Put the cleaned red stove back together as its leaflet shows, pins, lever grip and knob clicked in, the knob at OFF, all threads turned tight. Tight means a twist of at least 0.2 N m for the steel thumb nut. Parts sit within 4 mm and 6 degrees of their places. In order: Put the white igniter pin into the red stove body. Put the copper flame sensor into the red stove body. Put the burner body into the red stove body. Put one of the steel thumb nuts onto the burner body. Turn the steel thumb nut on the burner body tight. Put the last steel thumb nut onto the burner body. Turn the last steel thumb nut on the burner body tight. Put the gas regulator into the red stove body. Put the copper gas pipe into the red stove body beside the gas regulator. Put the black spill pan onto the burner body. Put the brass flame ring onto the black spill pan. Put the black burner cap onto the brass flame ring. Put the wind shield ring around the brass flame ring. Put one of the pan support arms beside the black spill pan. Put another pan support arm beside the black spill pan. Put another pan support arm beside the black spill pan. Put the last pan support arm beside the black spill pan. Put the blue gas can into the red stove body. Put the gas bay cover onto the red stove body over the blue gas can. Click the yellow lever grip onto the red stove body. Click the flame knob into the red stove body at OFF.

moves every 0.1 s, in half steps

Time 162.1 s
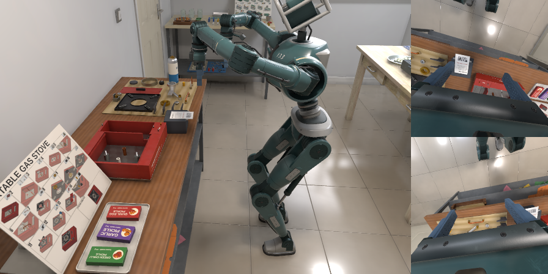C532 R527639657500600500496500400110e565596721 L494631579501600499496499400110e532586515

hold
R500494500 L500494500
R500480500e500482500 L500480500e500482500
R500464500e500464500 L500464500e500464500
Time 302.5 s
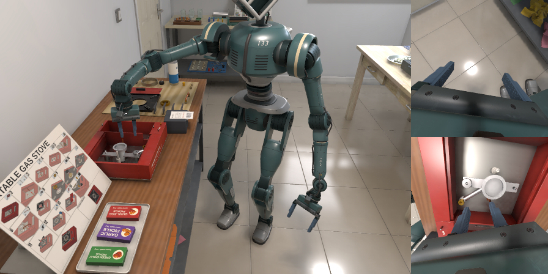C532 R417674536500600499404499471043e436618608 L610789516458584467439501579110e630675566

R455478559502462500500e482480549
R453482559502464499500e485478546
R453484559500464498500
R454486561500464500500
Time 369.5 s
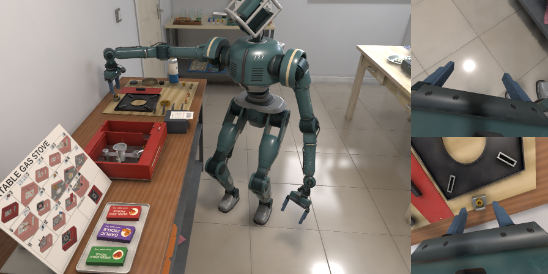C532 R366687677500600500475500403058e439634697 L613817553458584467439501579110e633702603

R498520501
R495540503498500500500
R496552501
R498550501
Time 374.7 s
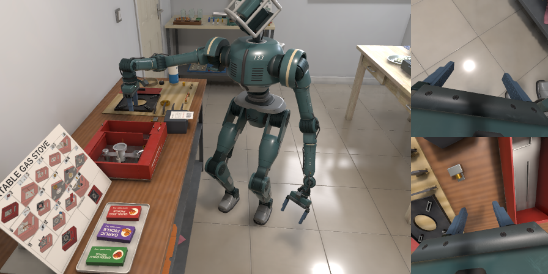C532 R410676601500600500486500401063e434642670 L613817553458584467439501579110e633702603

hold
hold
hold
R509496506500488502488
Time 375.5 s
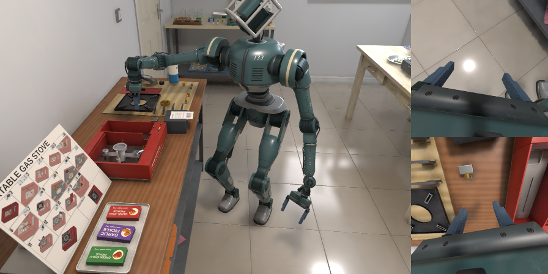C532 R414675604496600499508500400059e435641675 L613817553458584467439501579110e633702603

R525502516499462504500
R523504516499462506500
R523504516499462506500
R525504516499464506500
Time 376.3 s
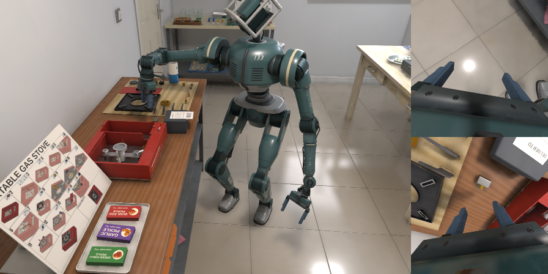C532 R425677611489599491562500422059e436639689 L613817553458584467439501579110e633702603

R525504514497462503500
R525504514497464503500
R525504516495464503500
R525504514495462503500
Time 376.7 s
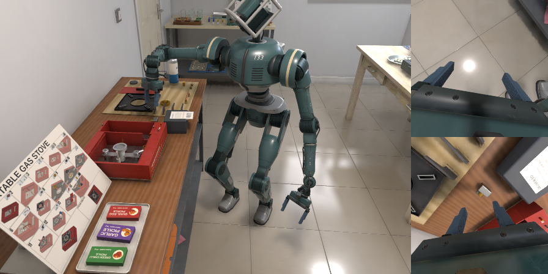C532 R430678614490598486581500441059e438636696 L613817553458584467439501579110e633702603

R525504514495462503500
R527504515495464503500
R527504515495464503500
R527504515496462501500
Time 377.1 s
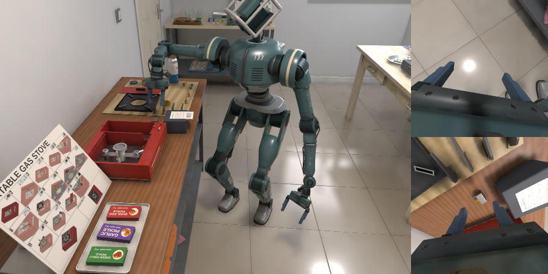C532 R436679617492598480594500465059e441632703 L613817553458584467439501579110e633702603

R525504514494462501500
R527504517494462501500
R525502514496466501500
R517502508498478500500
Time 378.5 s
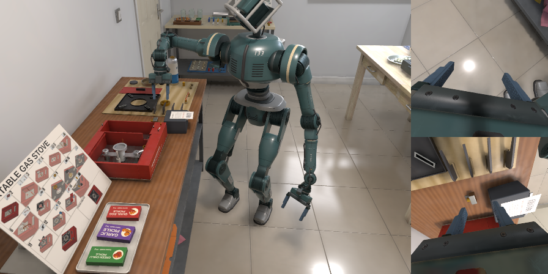C532 R442673621498597474600500492059e445620710 L613811553458584467439501579110e634696604

R500452500e500456500 L500450500e511454507
R500458500e500458500 L500456500e502456500
R500458500e501458502 L500458500e499458498
R500456500e501458502 L500458500e498458500
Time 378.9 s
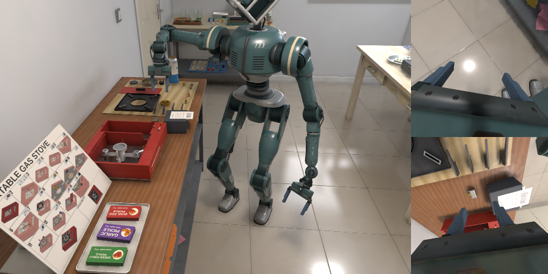C532 R442662621498597474600500492059e445611710 L613800553458585467439501579110e636686605

R500458500e500458500 L499458498e498458500
R500460500e500458500 L498458500e498458500
R500464500e500456500 L500462500e491460494
R500472500e501460502 L500474500e477466486
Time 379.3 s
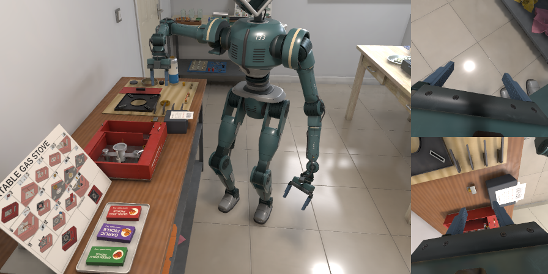C532 R442653621498597474600500492059e445602710 L613791553458585467439501579110e635677604

L500488500e482484489
hold
hold
L500500500
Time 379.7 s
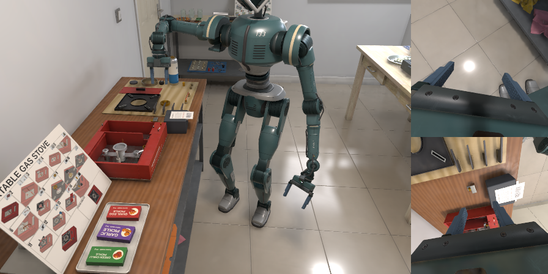C532 R442652621498597475600500492059e445599710 L613790553458584467439501579110e633675603

hold
hold
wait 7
R496512499496486499500
R491524494495470497500
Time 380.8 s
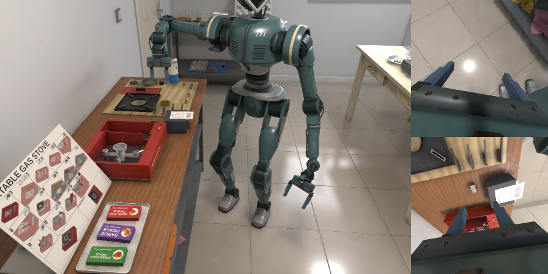C532 R442653621499596473600499496059e445599711 L613790553458584467439501579110e633675603

R489530493495464495500
R490532491495464495500
R490530489495464497500
R490530489497462497500
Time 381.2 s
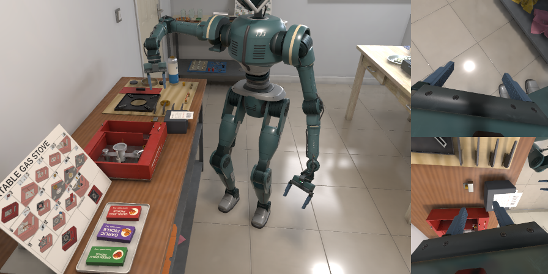C532 R439659619510595471598496522059e444600709 L613790553458584467439501579110e633675603

R488530491497462497500
R488530491495464495500
R488530491495464495500
R490530491495464497500
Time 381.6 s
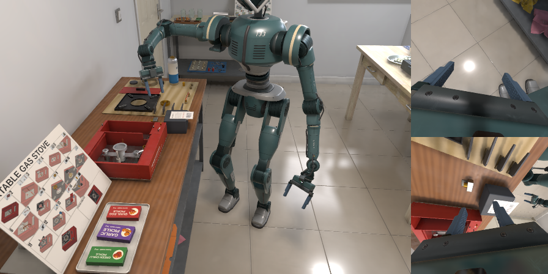C532 R437666617521594472588494547059e442604705 L613790553458584467439501579110e633675603

R490530491495464497500
R489530493495464497500
R490530491495462495500
R488530491495462497500
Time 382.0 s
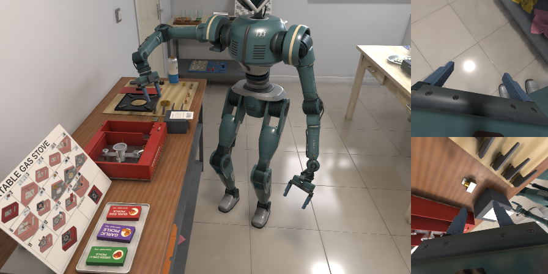C532 R435672615531592475572494569059e440610700 L613790553458584467439501579110e633675603

R488530491495464497500
R487530493497464497500
R487530493497464497500
R487530493495464497500
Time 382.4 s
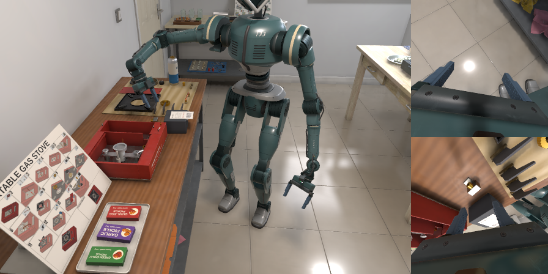C532 R432678613539590482551495586059e438616693 L613790553458584467439501579110e633675603

R487530493495464495500
R487530493495462495500
R487530493495464497500
R487530495495464497500
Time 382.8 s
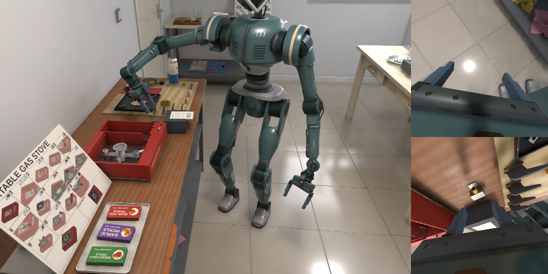C532 R429685612547588489526498596059e437622684 L613790553458584467439501579110e633675603

R487530495497464497500
R487528495497466497500
R493518496497478497500
Re498496489
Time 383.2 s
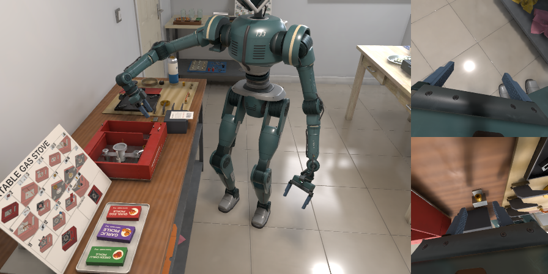C532 R427690611550586498504500600059e438627675 L613790553458584467439501579110e633675603

hold
hold
hold
hold
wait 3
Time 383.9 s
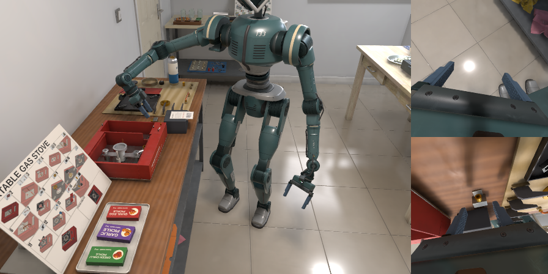C532 R427690611550586498504500600059e437625675 L613790553458584467439501579110e632675603

R509518498500498502500
R519536496500496502500
R528548496
R527546498500498500500
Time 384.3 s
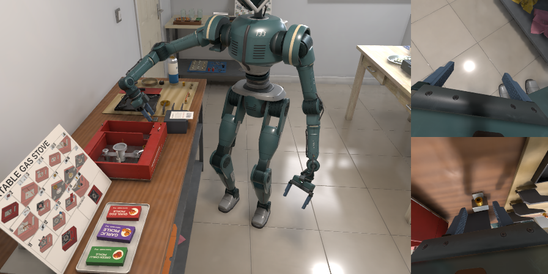C532 R430696610550587499502501600059e438628675 L613790553458584467439501579110e632675603

R523538499
R515526499
R506514499
hold
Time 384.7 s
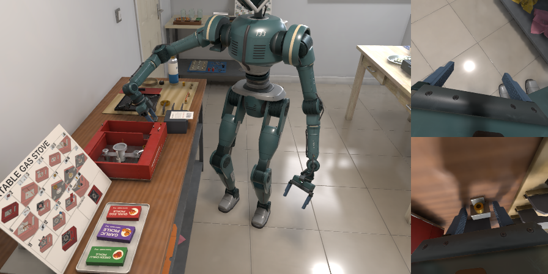C532 R434702610550587499502500600059e439630675 L613790553458584467439501579110e632675603

hold
R500500500500500500460
R500500500500500500460
R500500500500500500460
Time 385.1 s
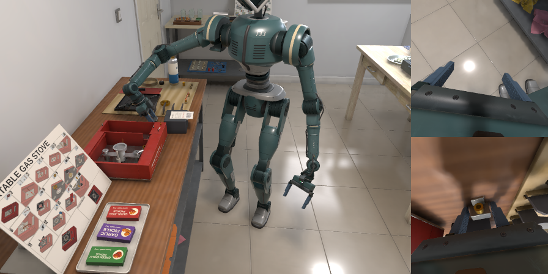C532 R434703610550587499502500600044e439630675 L613790553458584467439501579110e632675603

R500500500500500500460
R500500500500500500490
R500500500500500500490
R500500500500500500490
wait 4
R490480498498498510500
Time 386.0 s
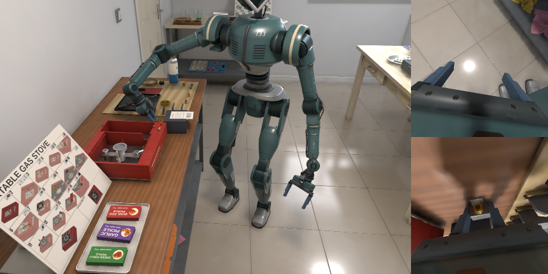C532 R434702610549587499502500600039e439630675 L613790553458584467439501579110e632675603

R481464495497496520500
R469466490495494530500
R465484490494492534500
R463494491493492535500
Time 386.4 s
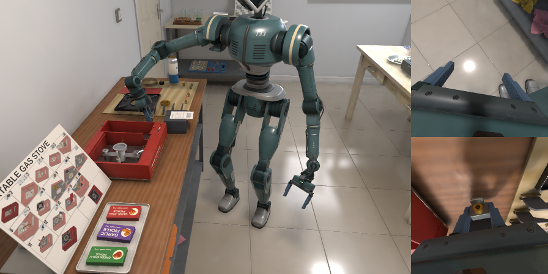C532 R428697608529596497496504600039e438626678 L613790553458584467439501579110e632675603

R463496491493492537500
R463496491491492537500
R465496490491492537500
R465496491493492537500
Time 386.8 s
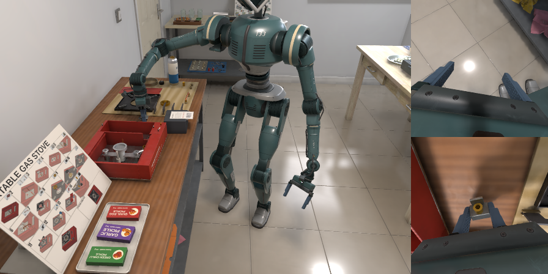C532 R420696606503600492489508599039e438624681 L613790553458584467439501579110e632675603

R467498492493492537500
R468498494493492537500
R468498494493492537500
R471498493493492535500
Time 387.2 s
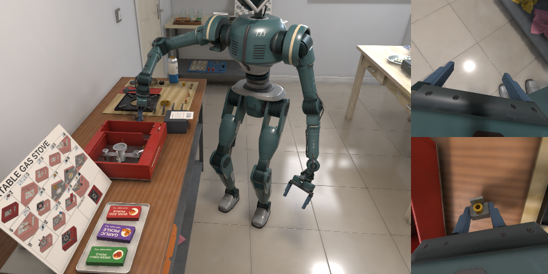C532 R413696605477596486481509598039e438623684 L613790553458584467439501579110e632675603

R472498495493492535500
R472498495493492537500
R472498495493492537500
R472500495493492537500
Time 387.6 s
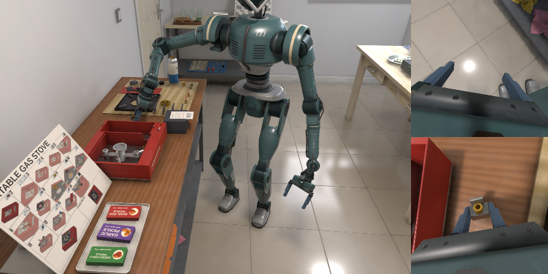C532 R407696604453586480473508596039e438623686 L613790553458584467439501579110e632675603

R470500497491492537500
R469500499493492537500
R468500503493492537500
R469500507493492537500
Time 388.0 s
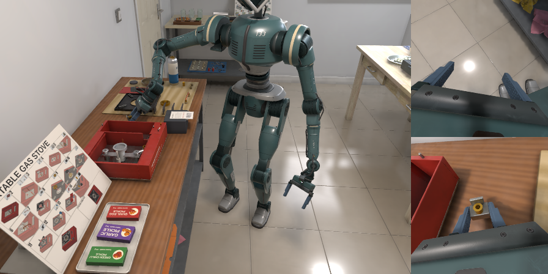C532 R401696604434569472466505594039e439626687 L613790553458584467439501579110e632675603

R470500511493492537500
R478506513493492535500
R486512513495492530500
R494508509496496517500
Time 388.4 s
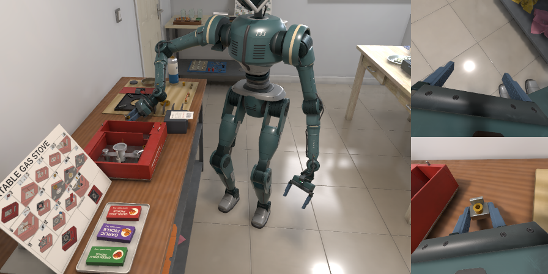C532 R397698607421551466460500592039e441629689 L613790553458584467439501579110e632675603

hold
R500498500500500502500
hold
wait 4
R503508503
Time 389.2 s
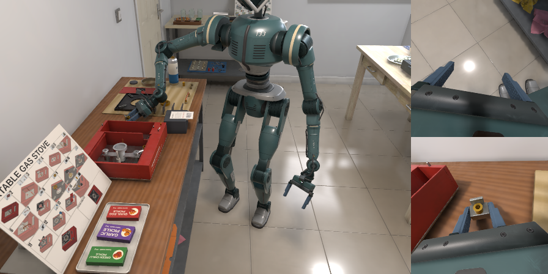C532 R397698607421550465460500592039e441629689 L613790553458584467439501579110e632675603

R505516503500498498500
R505518503
R502512500
hold
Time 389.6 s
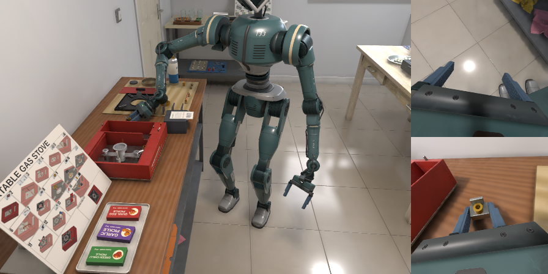C532 R398701607421551465459501591039e442630689 L613790553458584467439501579110e632675603

hold
hold
R500500500500500500510
R500500500500500500509
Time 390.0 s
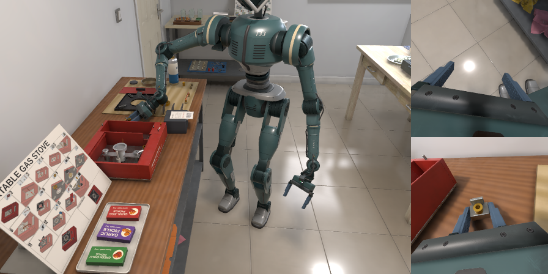C532 R398701607421551465459501591044e442631689 L613790553458584467439501579110e632675603

hold
hold
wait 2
R522486510
R543470519500500498500
